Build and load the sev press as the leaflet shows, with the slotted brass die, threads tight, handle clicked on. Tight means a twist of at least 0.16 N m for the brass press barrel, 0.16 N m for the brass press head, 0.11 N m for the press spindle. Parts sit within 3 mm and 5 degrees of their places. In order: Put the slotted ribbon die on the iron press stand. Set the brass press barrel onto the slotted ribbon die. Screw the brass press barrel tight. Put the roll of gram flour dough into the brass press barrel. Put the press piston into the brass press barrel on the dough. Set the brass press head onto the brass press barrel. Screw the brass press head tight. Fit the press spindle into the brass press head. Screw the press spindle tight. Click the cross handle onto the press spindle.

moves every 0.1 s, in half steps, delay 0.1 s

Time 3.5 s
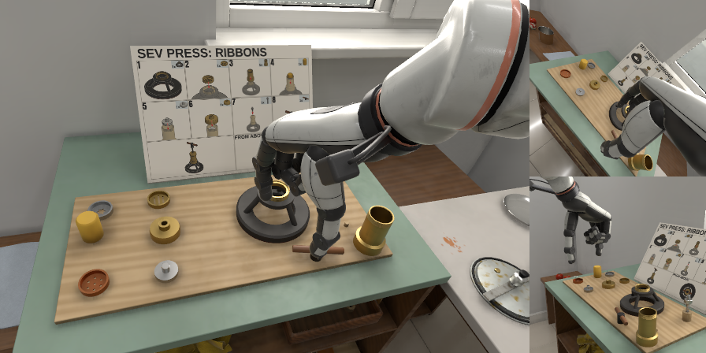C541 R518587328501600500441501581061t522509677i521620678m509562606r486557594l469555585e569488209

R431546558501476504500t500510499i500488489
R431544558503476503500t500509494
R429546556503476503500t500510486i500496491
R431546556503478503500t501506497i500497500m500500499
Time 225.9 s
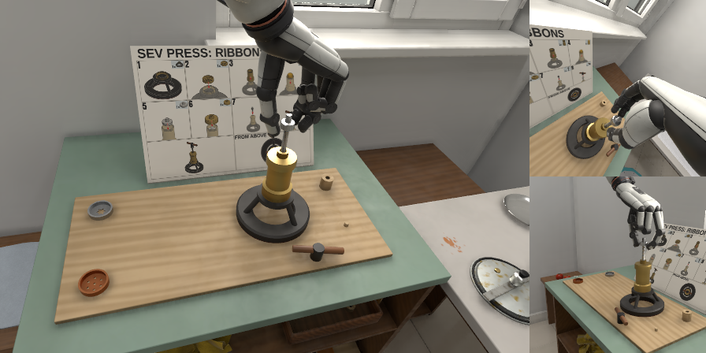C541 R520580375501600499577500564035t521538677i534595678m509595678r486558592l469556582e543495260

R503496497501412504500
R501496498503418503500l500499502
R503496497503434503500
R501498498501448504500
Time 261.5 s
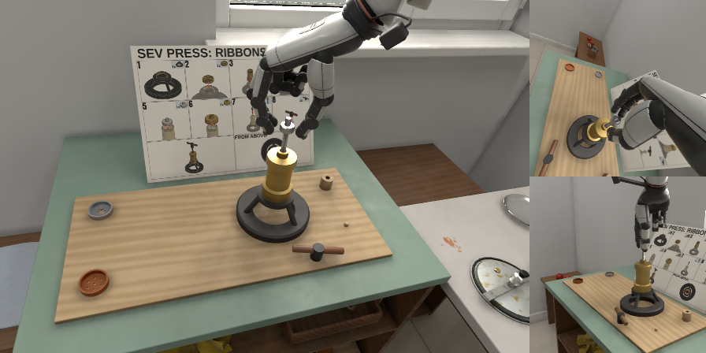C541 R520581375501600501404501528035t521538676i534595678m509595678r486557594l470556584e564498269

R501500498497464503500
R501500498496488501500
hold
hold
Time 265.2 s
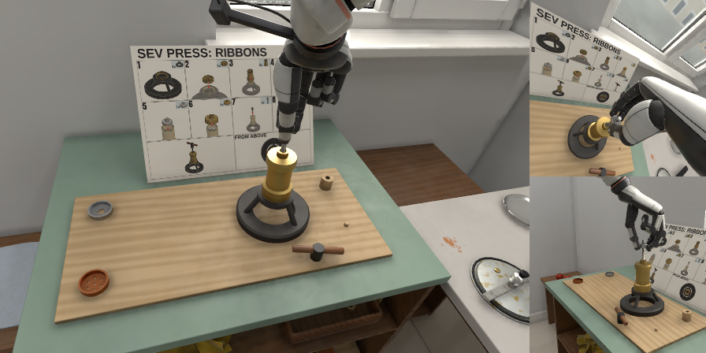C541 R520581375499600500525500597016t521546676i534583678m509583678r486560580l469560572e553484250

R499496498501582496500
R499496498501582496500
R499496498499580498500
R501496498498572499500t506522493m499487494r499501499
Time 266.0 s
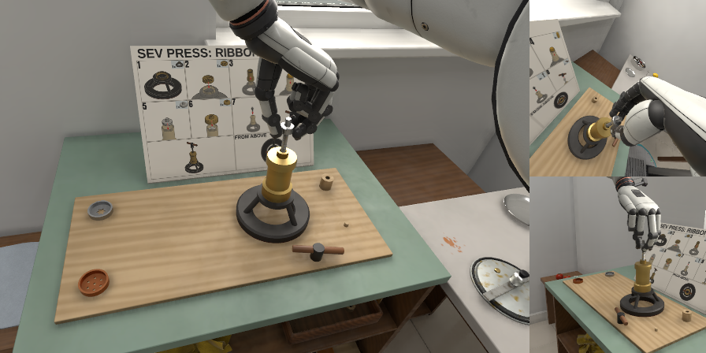C541 R520581375500600501596500527015t515547676i534582677m508584679r485561579l469560572e537508269

hold
Rt510517495i498492497m500489495
Rt503507498i499497499m500496498
Rt499500500i500499500m500501500
Rt499499500i500501500m500502500
Rt500498500i500501500m500502500
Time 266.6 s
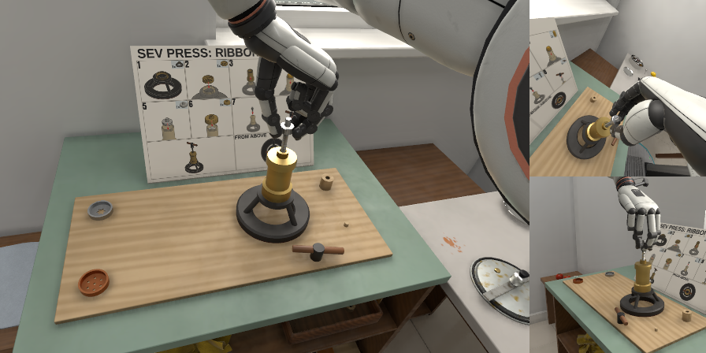C541 R520581375500600500597500526016t516546676i534584678m509585679r485561579l469560572e536510269

Rt500498500i499502500m500502500
Rt501495500i499505500m500506500r500499501l500499501
Rt503491500i500512499m500510499r500500505l501497504
Rt504491500i500513499m500510499r500498505l502495506
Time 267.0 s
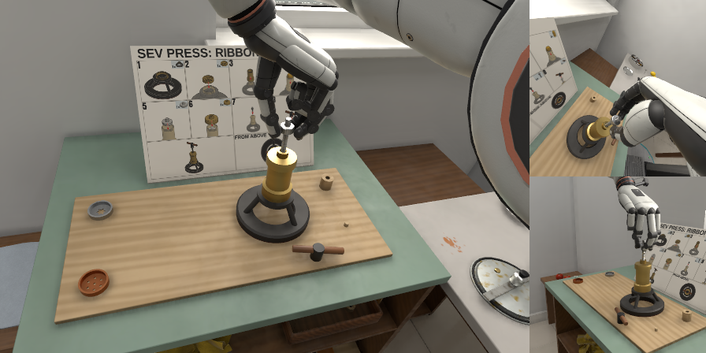C541 R520581375500600500597500525023t516544676i534587678m509588679r485560579l468560572e536510270

Rt504494500i500508500r500497510l501498505
R502498499t503498500m500502500r500499506l500499503
Rr500500505l501500502
Ri500499500r500500503l501500502
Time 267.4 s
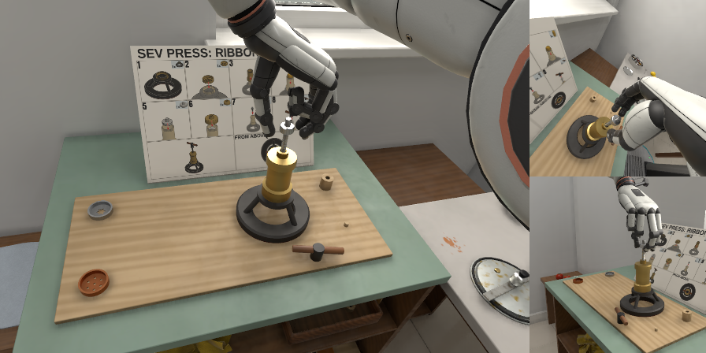C541 R520581375500600500597500525042t520535676i534598678m509598678r486557589l469556579e536510270

R501492498r500500503l501500502
R501482498r500500503l500500502
R503468497500496500500r500500502l500500502
R505458494500492500500l501500503
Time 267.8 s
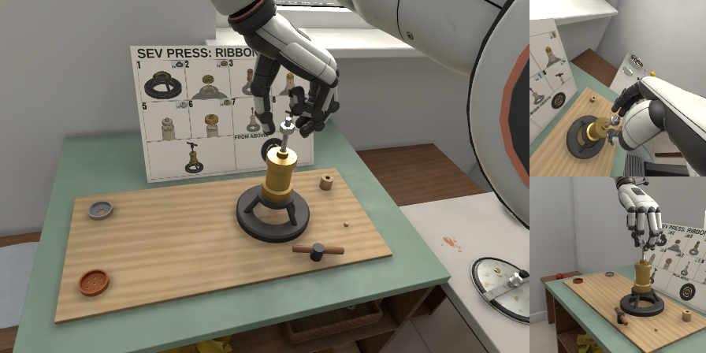C541 R520580375500600500597500525041t521535676i534598678m509598678r486558592l469556581e536510270

R513452486500486500500
R522454475501478502500l501500502
R532464461501472502500
R540478451500468500500
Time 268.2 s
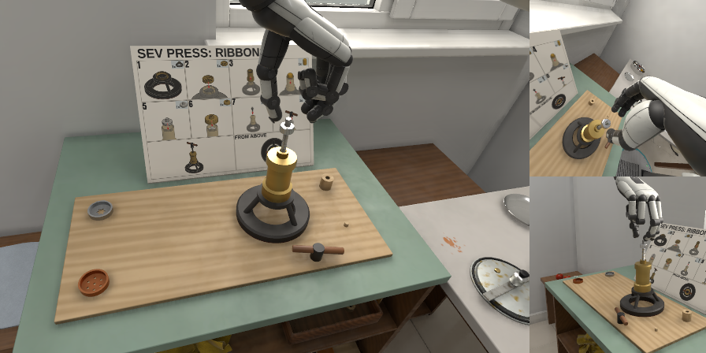C541 R522571372500600500593500536041t521535676i534598678m509598678r486558594l470556584e540500263

R541500448500468500500
R542520450500466500500
R535540456500466500500
R529554464500466500500
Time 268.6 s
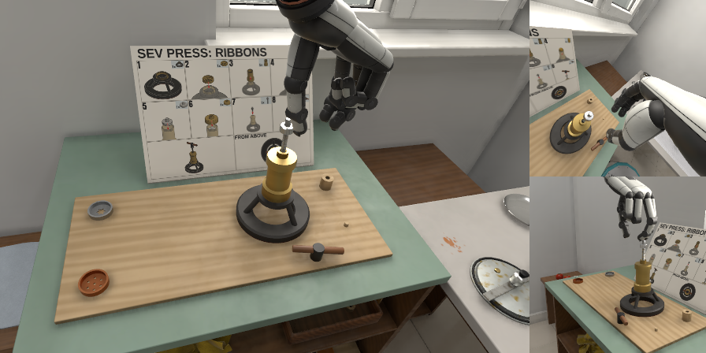C541 R530570363500600500583500555041t521535676i534598678m509598678r486558594l470555584e550484247

R519568474500466500500
R517578478500466500500
R515580481501466502500
R514580483502464501500
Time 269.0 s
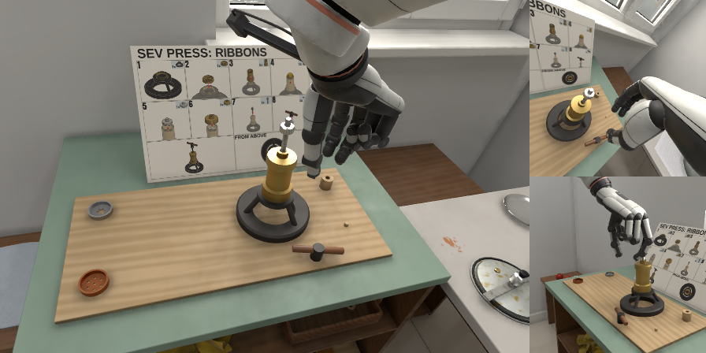C541 R535586356501600499563500578041t521535676i534598678m509598678r486558594l470555584e555479241

R516580483502464501500
R514582483501466502500
R516582485502466499500
R514582485502466499500
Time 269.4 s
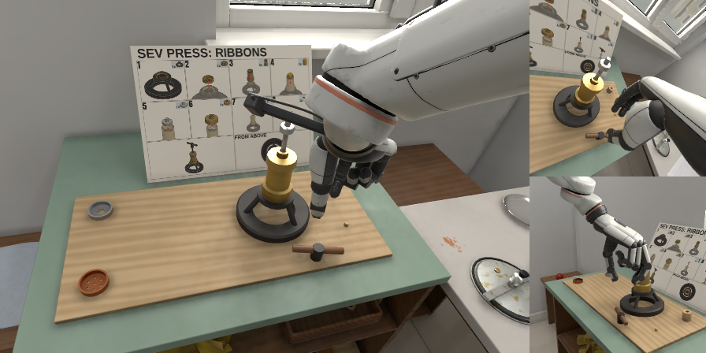C541 R538604352500600499539501592041t521535676i534598678m509598678r486558594l470555584e558479241

R513572486501470502500
R511558488501476502500
R510542491502482501500
R507528494502488501500
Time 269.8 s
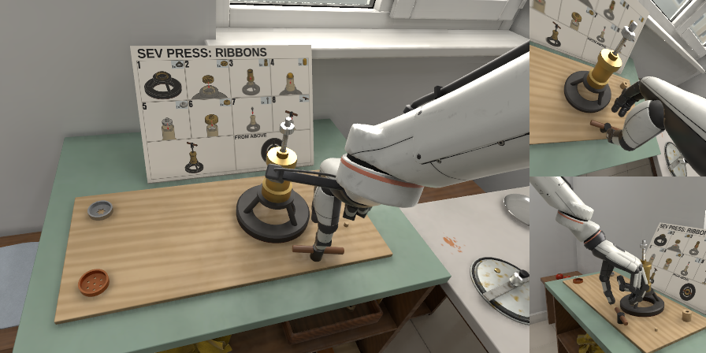C541 R541620349500600499517501599041t521535676i534598678m509598678r486558594l470555584e559481247

R503512497
R502500499500498500500
R500498500
hold
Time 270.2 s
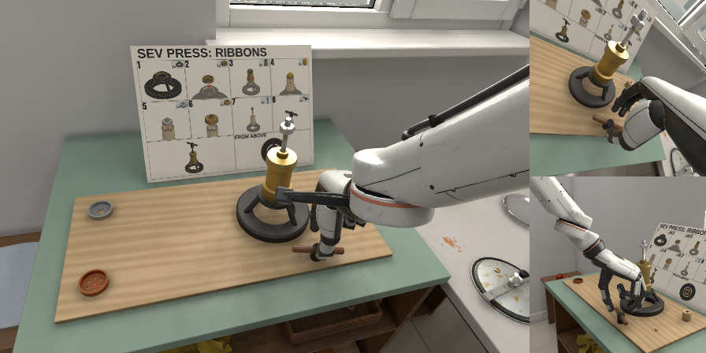C541 R541624348500600500511500599041t521535676i534598678m509598678r486558594l470555584e559482249

hold
hold
R502504499
R502512499
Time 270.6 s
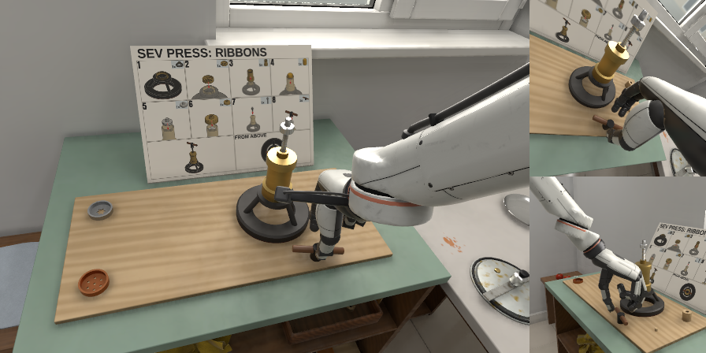C541 R541624349500600500511500599041t521535676i534598678m509598678r486558594l470555584e559482249

R502522499
R500528500
R499524498
R499516498
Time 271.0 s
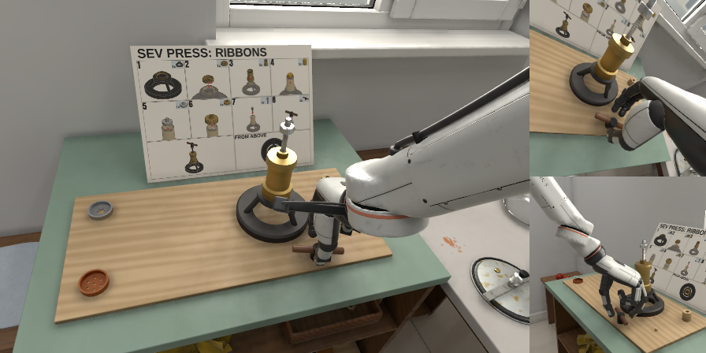C541 R541628349500600499511501599041t521535676i534598678m509598678r486558594l470555584e559484252

R501506498
hold
hold
R500498500
